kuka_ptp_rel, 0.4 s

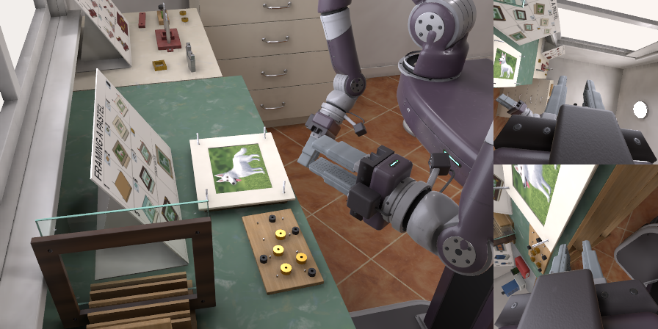R joints 55 44 58 101 -66 -48 49, 293 -259 50, 57 37 -73, -51 -53 -67, 23. L joints 29 16 41 111 -88 -90 102, 424 135 380, 51 -86 0, 0 0 100, 29. Torso joints 804. Base. Camera 650 644 792, -17 -77 -62, -98 21 1

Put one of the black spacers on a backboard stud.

R: PTP_REL {A1 -17.05, A2 -14.10, A3 10.46, A4 -2.81, A5 14.84, A6 11.67, A7 1.66}
L: PTP_REL {A1 0.04, A2 0.54, A3 -1.21, A4 0.83, A5 -0.04, A6 -0.03, A7 -0.15}
SET_torso({t1 -1.2})
